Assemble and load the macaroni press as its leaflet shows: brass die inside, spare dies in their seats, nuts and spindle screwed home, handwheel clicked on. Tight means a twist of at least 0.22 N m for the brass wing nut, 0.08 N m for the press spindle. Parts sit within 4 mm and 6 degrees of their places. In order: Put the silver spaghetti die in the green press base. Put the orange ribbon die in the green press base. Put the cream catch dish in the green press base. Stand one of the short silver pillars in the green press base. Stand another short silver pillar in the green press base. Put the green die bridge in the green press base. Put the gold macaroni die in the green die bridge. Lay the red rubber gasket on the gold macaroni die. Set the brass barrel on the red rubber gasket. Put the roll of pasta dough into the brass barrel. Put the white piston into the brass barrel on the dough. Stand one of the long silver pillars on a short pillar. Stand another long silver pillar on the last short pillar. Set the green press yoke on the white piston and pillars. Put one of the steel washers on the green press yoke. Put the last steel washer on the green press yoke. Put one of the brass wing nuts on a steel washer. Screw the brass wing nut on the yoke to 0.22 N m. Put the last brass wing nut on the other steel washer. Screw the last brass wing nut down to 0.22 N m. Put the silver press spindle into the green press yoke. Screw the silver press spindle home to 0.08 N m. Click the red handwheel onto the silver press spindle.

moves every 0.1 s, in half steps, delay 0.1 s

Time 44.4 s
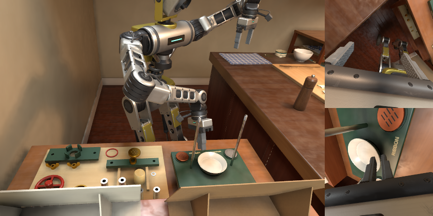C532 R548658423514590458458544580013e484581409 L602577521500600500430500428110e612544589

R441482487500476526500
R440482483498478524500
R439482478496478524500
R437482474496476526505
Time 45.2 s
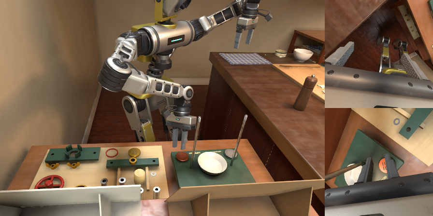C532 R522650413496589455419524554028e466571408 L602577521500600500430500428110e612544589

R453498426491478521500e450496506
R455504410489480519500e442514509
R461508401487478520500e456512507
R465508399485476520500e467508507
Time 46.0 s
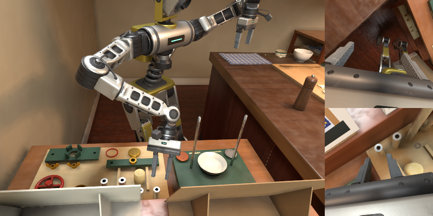C532 R504652375489577437402503521036e449572411 L602577521500600500430500429110e612544589

R494502473
R499500492498498502500
hold
R500500502500500500500
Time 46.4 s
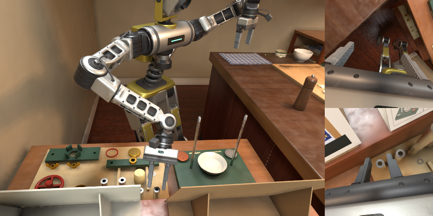C532 R502652368489574434401500517036e448573411 L602577521500600500430500428110e612544589

R500504502
R502516500
R502530500
R500536500
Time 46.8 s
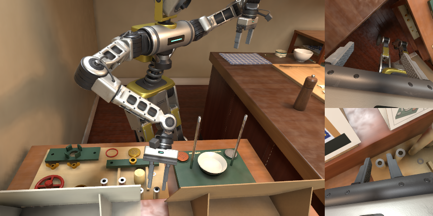C532 R502654368489574434401500517036e449573411 L602577521500600500430500428110e612544589

R500536500
R500524500
R500512500
hold
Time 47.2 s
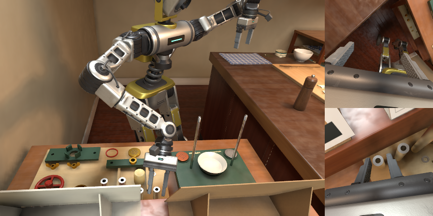C532 R502661368489574434401500517036e452576410 L602577520500600500430500428110e612544589

R500502502
R500500500500500500479
R500500500
hold
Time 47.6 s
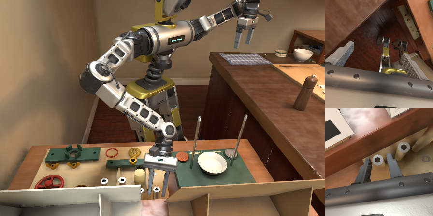C532 R502662368489574434401500517034e452576410 L602577521500600500430500428110e612544589

hold
hold
R500500500500500500494
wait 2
R500480500
R500456500
R502438502
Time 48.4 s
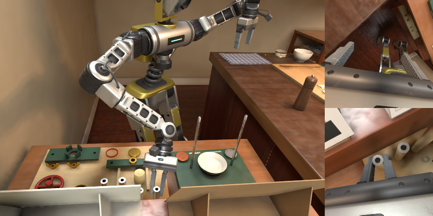C532 R502659368489574434401500516020e450574411 L602577520500600500430500428110e612544589

R505430507
R520420517e490470502 Le500500498
R534412528
R541408535500498502500
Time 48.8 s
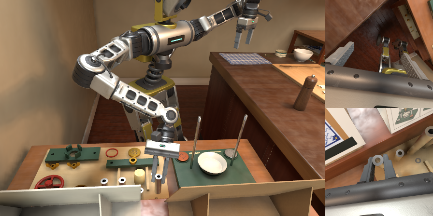C532 R504645370489574434401500516020e446570411 L602577520500600500430500429110e612544588

R543408535
R545408535
R547406538500500500500
R551408538500498500500e539458496
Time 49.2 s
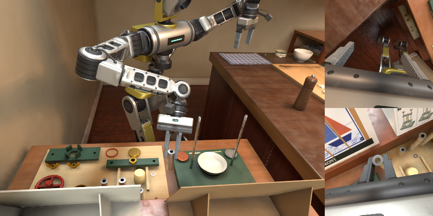C532 R514624378490574434401500515020e450564411 L602577520500600500430500428110e612544588

R551410536e549456498
R555414537e553458498
R561418540500498500500e561458501
R570428543e572456505
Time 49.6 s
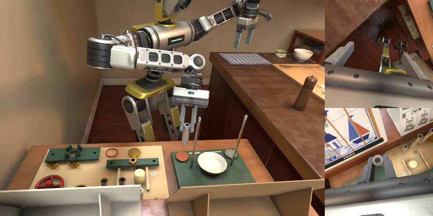C532 R525604386490574434401500514020e460555410 L602577521500600500430500429110e612544588

R580438543500498500500e581456511
R589452542500498500500e590448522
R595462543500496500500e592450531
R599476542e595454539
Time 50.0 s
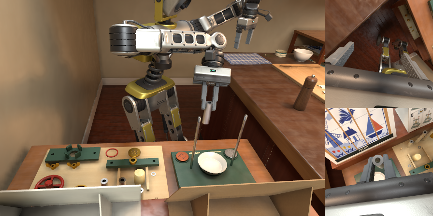C532 R545590397491574434401499513020e483542415 L602577520500600500430500428110e612544588

R601490540500496498500e597472541
R601500540e595494541
R597508539500496500500
R584510533498496500500
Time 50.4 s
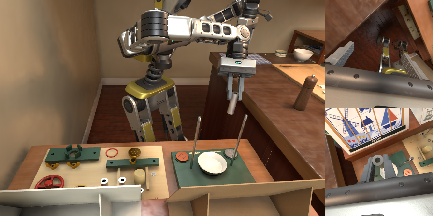C532 R564587405493574434401500511020e499538421 L602577521500600500430500428110e612544588

R565512524498496498500
R537516512
R514518504
R502512500
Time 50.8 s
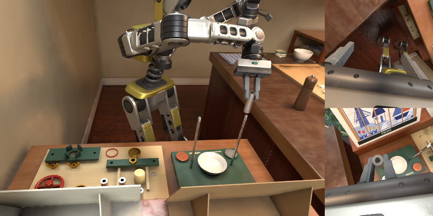C532 R579590410494574433400500509020e512541428 L602577521500600500430500429110e612544588

hold
hold
R498504498
R498508498
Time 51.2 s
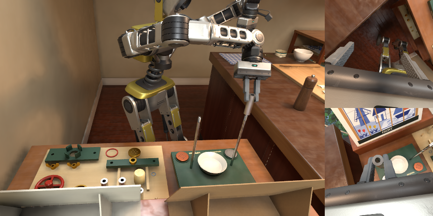C532 R579592410495574433400500508020e513542428 L602577521500600500430500429110e612544588

R500512498
R500512500
R500508500
hold
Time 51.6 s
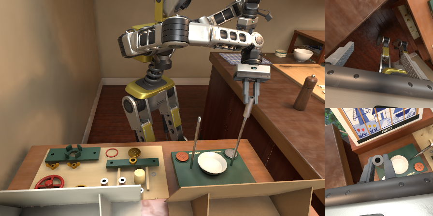C532 R579594410494574433400500509020e513543428 L602577521500600500430500428110e612544588

hold
hold
R500514502
R500528502
R500530502
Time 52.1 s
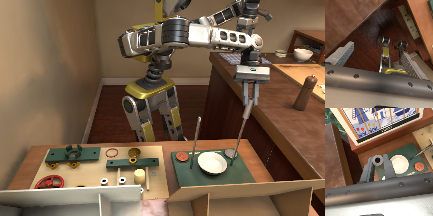C532 R579598410494574433400500509020e513545427 L602577521500600500430500428110e612544588

R500522502
hold
hold
hold
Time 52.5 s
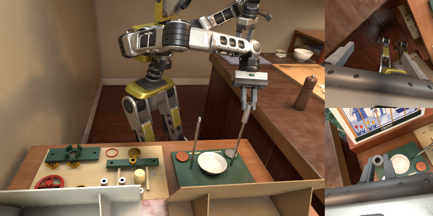C532 R579600410495574433400500508020e514546427 L602577520500600500430500428110e612544588

R500520500
R500544500
R500568500
R500582500
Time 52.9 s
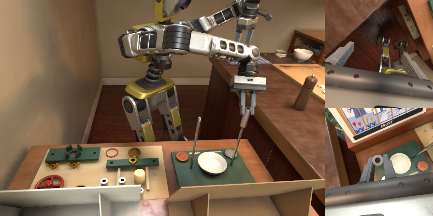C532 R579607410495574433400500509020e514548426 L602577521500600500430500428110e612544588

R500590500
R500590500
R500590500
R500590500
